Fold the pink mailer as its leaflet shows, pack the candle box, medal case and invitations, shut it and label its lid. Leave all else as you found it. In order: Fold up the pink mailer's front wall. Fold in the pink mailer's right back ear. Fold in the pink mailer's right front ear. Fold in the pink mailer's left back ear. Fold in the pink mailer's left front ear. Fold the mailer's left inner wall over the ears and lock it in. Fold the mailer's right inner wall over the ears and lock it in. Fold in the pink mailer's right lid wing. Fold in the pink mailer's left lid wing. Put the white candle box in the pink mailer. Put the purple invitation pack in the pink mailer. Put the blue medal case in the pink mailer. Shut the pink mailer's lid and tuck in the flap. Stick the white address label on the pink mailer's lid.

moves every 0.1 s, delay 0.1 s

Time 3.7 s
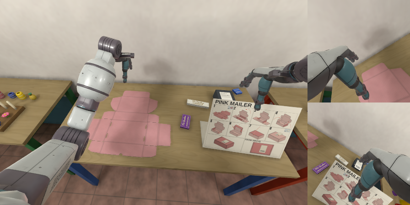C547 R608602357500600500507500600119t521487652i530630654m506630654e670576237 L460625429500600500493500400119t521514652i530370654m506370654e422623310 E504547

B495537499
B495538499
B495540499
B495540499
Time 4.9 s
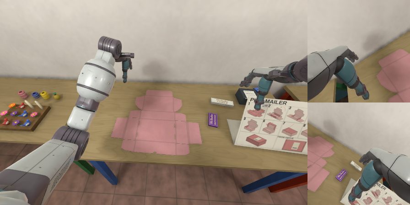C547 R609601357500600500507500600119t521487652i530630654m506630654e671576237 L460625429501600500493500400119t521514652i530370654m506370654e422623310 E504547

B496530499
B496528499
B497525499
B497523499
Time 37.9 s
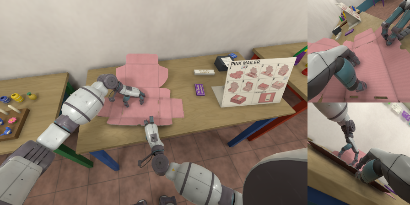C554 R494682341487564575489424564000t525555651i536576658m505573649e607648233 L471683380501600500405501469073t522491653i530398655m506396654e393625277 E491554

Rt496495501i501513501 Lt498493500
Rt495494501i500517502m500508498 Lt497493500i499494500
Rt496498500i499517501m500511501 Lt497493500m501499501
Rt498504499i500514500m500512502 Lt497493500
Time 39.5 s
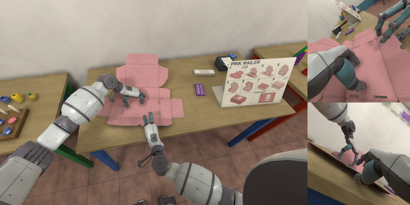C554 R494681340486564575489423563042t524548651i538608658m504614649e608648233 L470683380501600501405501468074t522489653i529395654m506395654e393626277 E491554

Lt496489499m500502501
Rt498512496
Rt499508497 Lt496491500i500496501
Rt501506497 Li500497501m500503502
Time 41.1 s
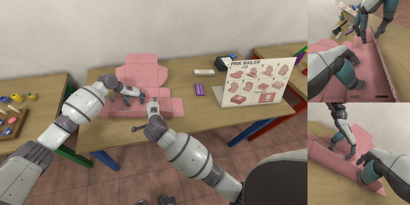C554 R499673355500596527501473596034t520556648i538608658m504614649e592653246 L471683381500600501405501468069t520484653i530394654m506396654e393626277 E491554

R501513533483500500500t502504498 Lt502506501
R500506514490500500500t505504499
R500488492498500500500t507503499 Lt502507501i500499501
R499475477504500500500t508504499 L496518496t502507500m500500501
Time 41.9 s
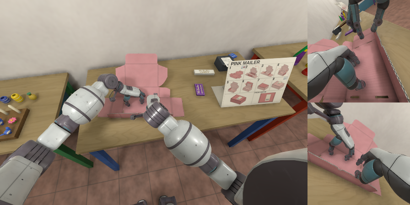C554 R499663353499599514501486599031t529559647i538608658m504614649e587653256 L471683381500600501405501469068t520485653i530395655m506397655e393626277 E491554

R499502502i495505498m501498504 Lt503510500m500498500
Ri494506498m501497504 Lt503510500
Ri496503498m501499503 Lt504511500m500497501
Ri497500499
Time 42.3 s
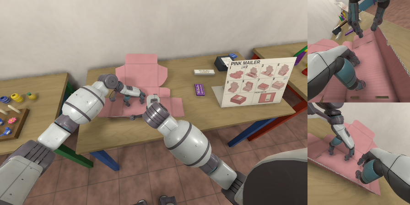C554 R499663353500599514501486599032t527560647i532613656m505612653e587653256 L471683381500600501405501469069t520485653i530396655m506397654e393625277 E491554

Lt504511500m500497501
R499501503 Lt504511500
Lm500496501
hold
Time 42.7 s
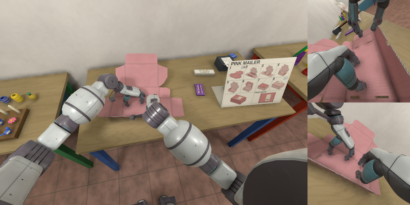C554 R499663353500599514501486599032t527560647i530612655m505612654e587653256 L471683381501600501405501469073t522490653i530395655m506397654e393625277 E491554

Lt502507500
Lt500499500i500502500m500499500
Ri500500499 Lt499493500i500505500m500501500
Rt516507498i501511498m500506501 Lt499488500i500508500m500503500
Rt540522488i503531491m500527500
R499502502t550537473i506552476m500554490 Lt500488500
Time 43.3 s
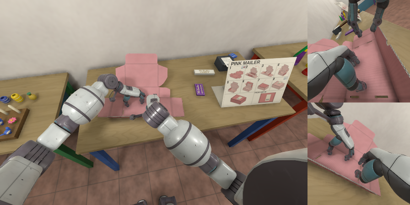C554 R499663354500599514501486599034t536563647i530619654m505616655e587653256 L471683381501600501405501468075t522491653i530395654m506396654e393626277 E491554

Rt536548458i506547472m501561477
Rt506550452i504530478m501546474
Rt493534467i502513488m501522482
Rt496514484i501505495m500507493
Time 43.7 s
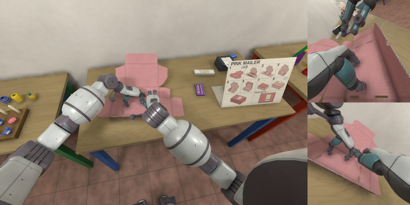C554 R499663354500599514501486599039t581620598i537673625m506685632e587653256 L471683380501600501405501468075t522491653i530395654m506397654e393626277 E491554

Rt496500502i501496503m500487511
Rt496489515i502485514m500427528
Rt487480522i503469523m501375496
Rt476475520m501386443
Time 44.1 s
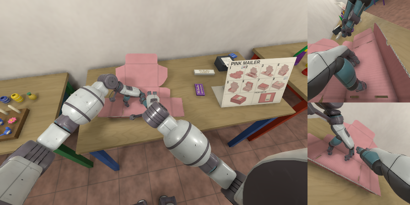C554 R499663354500599514501486599011t572621601i539665632m507638655e587653256 L471683381501600501405501468075t522491653i530395654m506397654e393626277 E491554

Rt474484510i502483510m499441427
Rt483488506i500489505
Rt494496500
Rt498496502m500500495
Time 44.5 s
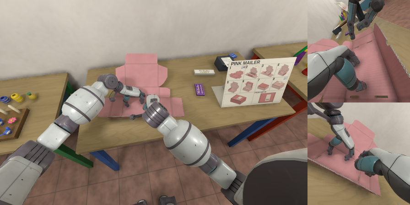C554 R499663354500599514501486599000t545599616i541639648m507550583e587653256 L471683381501600501405501468075t522491653i530395654m506397654e393626277 E491554

R504500504500498500500t499497501i500498501
R520496511500489500500 Lt500490500i500508500
R537491518500480500500t500499500 Li500507500m500502500
R547488522500476501500 Lt500492500
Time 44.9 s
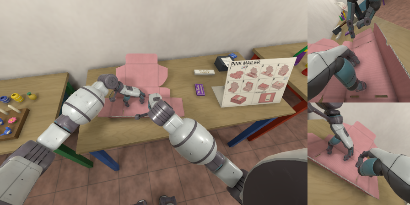C554 R505662356499599515491485599000t544596617i540636649m507550580e593651257 L471683381501600501405501468074t522490653i529395654m506397654e394626277 E491554

R548487523500475501500 Lt500493500i500506500m500501500
R547487523500475501500e578446518 Lt500494500i500505500
R546487523500475501500 Lt500495500i500504500
R547487523500475502500 Li500503500m500499500
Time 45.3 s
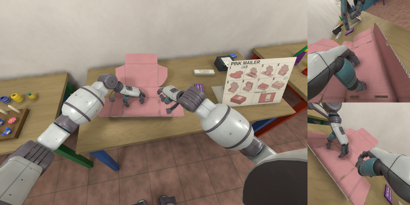C554 R523656364494599514457485589000t544596617i540636649m507550580e624634264 L471683380501600501405501468074t522490653i529395654m506397654e393625277 E491554

R547488523500475502500 Lt500496500
R546487524500476501500
R545490525499477501500e536442516 Lt500497501i501503501
R543500529499478501500e519461515
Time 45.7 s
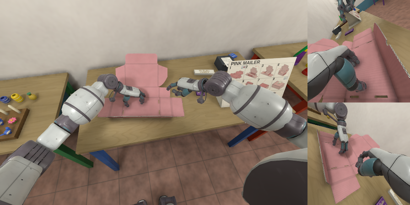C554 R542651373489599512428484568000t544596617i540636649m507550580e648606271 L471683380500600501405501468074t522491653i529395654m505397654e393625277 E491554

R539513535500480501500e503484516
R528528539500485501500 Lt500495500
R517541538499489501500 Lt500492499i500506500m500501500
R511546538499492500500 Lt500488499i500508500m500503500
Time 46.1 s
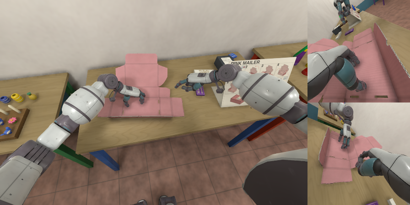C554 R556658386484598508413482547000t544596617i540636649m507550580e651598278 L471683381500600501405501468074t522490653i529395654m505397654e393625277 E491554

R508545538500494499500
R503543538 Lt500490500i500507500m500501500
R496540537501498499500 Lt500493500i500505500
R485532531501499498500 Lt500495500i501504500m500499500
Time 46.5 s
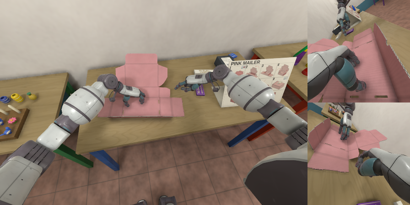C554 R558676402483598507410482540000t544596617i540636649m507550580e637610288 L471683380501600501405501468071t521489653i529395654m505399654e393626277 E491554

R475522521502500498500 Lt500496500i501503500
R473504502503500498500 Lt500497501m500498501
R477490485503498498500 Li500502501
R481481475501495497500 Lt500498501
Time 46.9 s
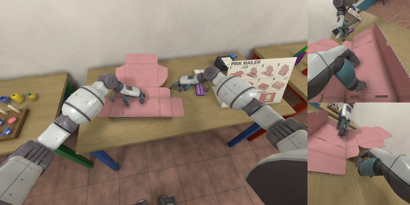C554 R549681406484598509409482538000t544596617i540636649m507550580e627616294 L471683380500600500405500468071t522488653i530395654m506398654e394625276 E491554

R480479473499494497500 Lt500499500
R474481475497494494500 Lm500498500
R468483480497496491500 Lt500499500
R461486486498498489500
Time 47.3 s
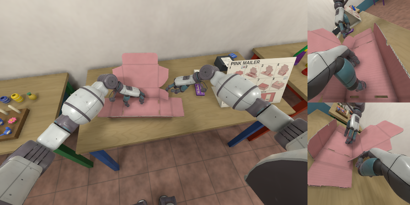C554 R540673395491599507405489531000t544596617i540635650m507550580e631612293 L471683381501600501405501468071t521488653i529395654m506398654e393625277 E491554

R458491492499500487500e483498524 Lt500499500
R457501501502500489500i501502499e476504524
R460511510504500493500
R468520518503500497500i501503499 Li501501500
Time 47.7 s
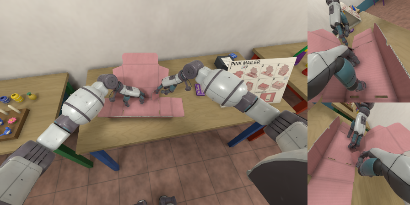C554 R524670392507599509405504531000t544596617i540634650m507550580e625611301 L471683380501600501405501468072t521488653i529395654m506397654e393626277 E491554

R478521520i500503499
R499503503499500501500
R518481482496500502500
R535471475494500502500
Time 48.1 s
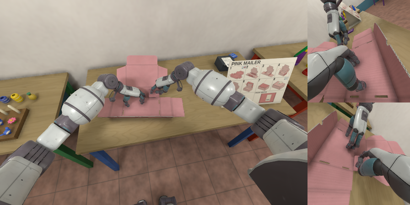C554 R519673394508599509405505531000t544596617i541638649m507550580e617615305 L471683380501600500405501468072t522488653i530395654m506397654e394625276 E491554

R542472477493500502500i500499501
R547478478489500503500
R549484476486500504500i500498501
R548491471487500504500
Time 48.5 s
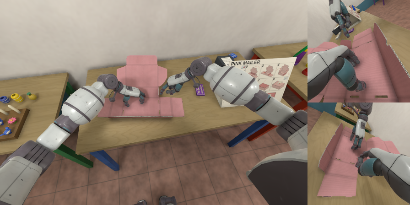C554 R536662384505600498405505530000t544596617i540637650m507550580e632607298 L471683380501600501405501468072t522488653i529395654m506397654e393626277 E491554

R545499464489500503500
R539509457493500502500
R531516454
R521524452
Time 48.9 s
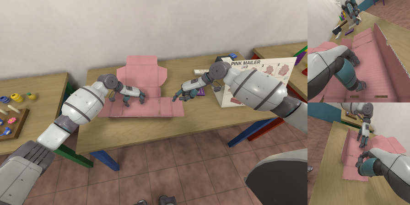C554 R553662367501599486405505529000t544596617i540636650m507550580e647598286 L471683380501600501405501468072t522488653i530395654m506397654e393625277 E491554

R511528454
R498531459
R488528467
R477516487
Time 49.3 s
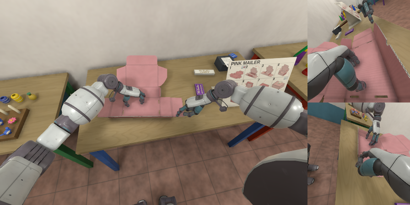C554 R556673348501599486405505530000t544596617i540636650m507550580e656593272 L471683380501600501405501468072t521488653i529395654m506397654e393626277 E491554

R472503509
R474493528
R481490537
R478490537i499501499
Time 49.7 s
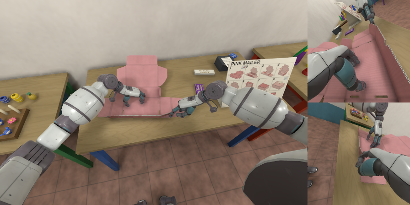C554 R546674352501599486405505529000t544596617i541635650m507550580e651600276 L471683380501600501405501468072t522488653i529395654m506397654e393626277 E491554

R471493532498500500500e472516530
R463497525494500497500i499502499
R459499518491499495500
R457504506490498495500i500502499
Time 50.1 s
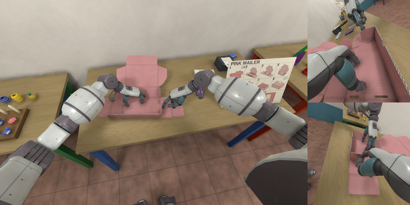C554 R533671364503598480405509528000t544596617i540635650m507550580e638607289 L471683381501600501405501468072t522488653i529395654m506397654e393626277 E491554

R459508494491499495500
R466513481i501502499
R476514477
R495503499i501501500
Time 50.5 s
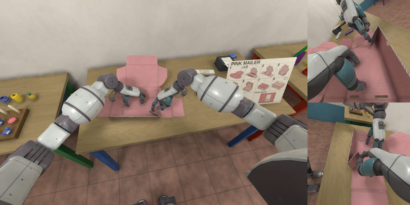C554 R519674359509595470405517526000t544596617i540637649m507550580e625614298 L471683380501600500405501468072t522488653i530395654m506397654e394625277 E491554

R511487528502500502500
R519478540509501505500
R516477533516502507500i500499501
R501467522516503505500
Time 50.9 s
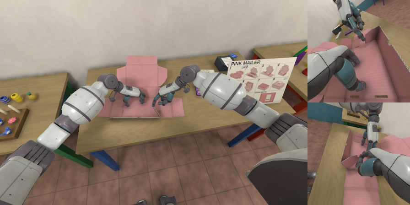C554 R522668368504598479405510528000t544596617i540637649m507550580e626613299 L471683380501600500405501468072t522488653i530395654m506397654e393625276 E491554

R485455515512503503500
R475449514510502501500
R475453513508502500500
R485471508505501500500
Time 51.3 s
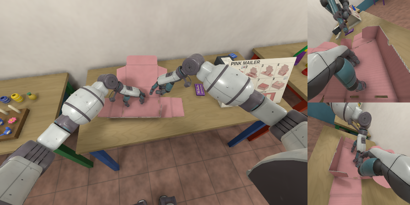C554 R516649375500600497405501532000t544596617i540636650m507550580e628609300 L471683380501600501405501468072t522488653i529395654m506397654e393626277 E491554

R495491504
hold
R500502502
hold
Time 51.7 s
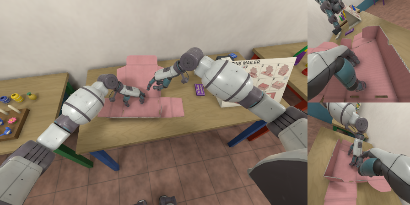C554 R513644377500600500406500533000t544596617i540636650m507550580e626608303 L471683380501600501405501468072t522488653i530395654m506397654e393625277 E491554

hold
hold
R500503502
hold
hold
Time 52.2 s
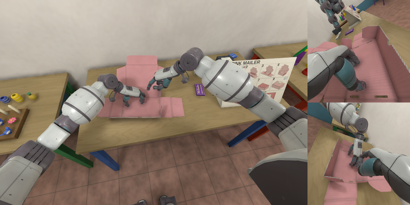C554 R513644376500600500406500533000t544596617i540636650m507550580e627608303 L471683380501600501405501468072t522488653i530395654m506397654e393625277 E491554

hold
L497495497
L497472497
L496450499t500501500
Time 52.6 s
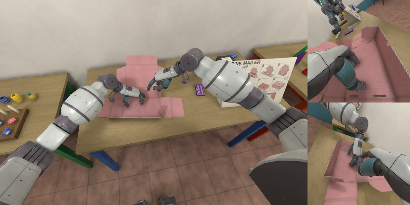C554 R514645376500600500406500533000t544596617i540636650m507550580e627608301 L470681378500600499405500468071t521488653i530396654m505396654e393625275 E491554

L490443498501499499500t500501500
L475455492500497498500
L459466490500495496500
L448472491500494495500
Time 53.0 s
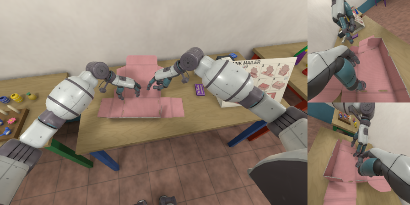C554 R513644376500600500406500533000t544596617i540636650m507550580e627608302 L463659378501600502406502466072t521488653i530396654m506396654e385619276 E491554

L445477491501494494500
L443487494501496495500
L441499497501497496500
L440508501501499496500
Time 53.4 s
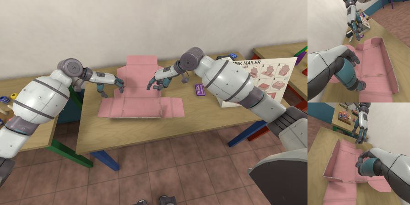C554 R514644376500600500406500533000t544596617i540636650m507550580e627608302 L440650375509600505409510459072t521488653i530396654m506396654e372614264 E491554

L440512503501500496500
L440514504501500496500
L444514503501500497500
L465509501
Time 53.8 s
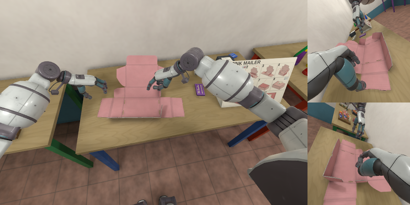C554 R514644376500600500406500533000t544596617i540636650m507550580e627608302 L415654376515599507410517459072t521488653i530396654m506396654e365612256 E491554

L488505500
L500502500
hold
hold
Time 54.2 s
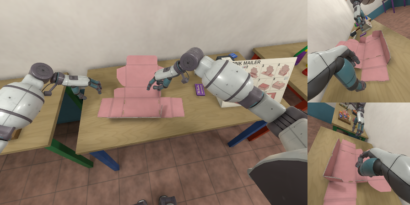C554 R514644376500600500406500533000t544596617i540636650m507550580e627608302 L409655377516599507410517459072t521488653i530396654m506396654e364611256 E491554

hold
L500502499
L500502499
hold
hold
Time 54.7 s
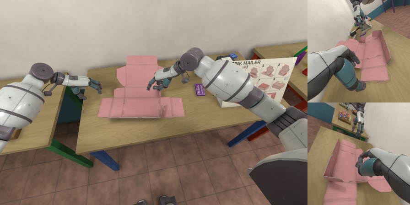C554 R514644376500600500406500533000t544596617i540636650m507550580e627608302 L409656377515599507410517459072t521488653i530396654m506396654e364611256 E491554

hold
R500501500
Rt499492510i498499501m500499506
Rt496465529i495497502m500500527
Rt489432537i492495503m499532563
Rt483407524i492494502m499572565
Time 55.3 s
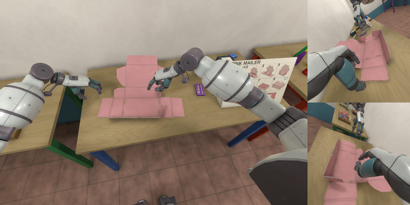C554 R514644376500600500406500533000t542576638i537635651m507548599e627608302 L409656377515599507410517459072t521488653i530396654m506396654e364611255 E491554

Rt484431509i495496502m499569542
Rt487456497m499543511
Rt493481495m500522500
Rt496491497
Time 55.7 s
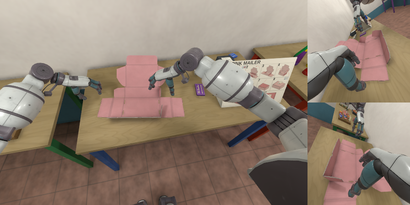C554 R514645376500600500406500533112t524493654i530630653m506620655e627608302 L409656376515599507410517459072t521488653i530396654m506396654e364611255 E491554

Rt499496499
hold
Lt508496501i500494500m500498501
Lt539477499i501476497m500483502
